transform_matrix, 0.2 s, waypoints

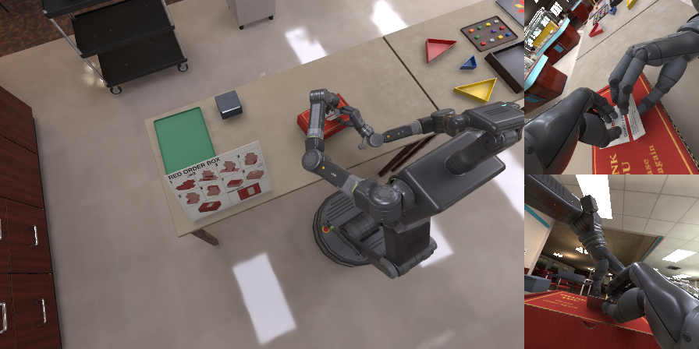R 491 -27 110, 81 42 -41, 50 -13 86, 16, tips 15 31 125, 21 61 126, 4 62 125, -13 62 122, -27 64 109. L 542 -20 94, 1 -1 -100, -17 99 -1, 14, tips 16 -33 125, 21 -62 126, 4 -61 125, -12 -62 122, -27 -64 109. Base. Camera 10 654 1309, 32 -15 -94, -51 -86 -3
right matrix: -0.307 0.498 0.811 0.491 0.897 -0.133 0.422 -0.027 0.318 0.857 -0.406 0.110; gripper: 0.016; thumb: 0.015 0.031 0.125; index: 0.021 0.061 0.126; middle: 0.004 0.062 0.125; ring: -0.013 0.062 0.122; little: -0.027 0.064 0.109
left matrix: -0.986 -0.168 0.009 0.542 -0.168 0.986 -0.006 -0.020 -0.008 -0.008 -1.000 0.094; gripper: 0.014; thumb: 0.016 -0.033 0.125; index: 0.021 -0.062 0.126; middle: 0.004 -0.061 0.125; ring: -0.012 -0.062 0.122; little: -0.027 -0.064 0.109
base: 0.000 0.000 0.000

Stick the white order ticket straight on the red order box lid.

right matrix: -0.307 0.499 0.810 0.491 0.897 -0.133 0.422 -0.027 0.318 0.856 -0.407 0.109; gripper: 0.015; thumb: 0.016 0.031 0.125; index: 0.021 0.062 0.126; middle: 0.004 0.061 0.125; little: -0.027 0.063 0.109
left matrix: -0.986 -0.167 0.003 0.540 -0.167 0.986 -0.001 -0.018 -0.002 -0.002 -1.000 0.085; gripper: 0.020; thumb: 0.016 -0.028 0.126; index: 0.021 -0.065 0.126; middle: 0.004 -0.062 0.126
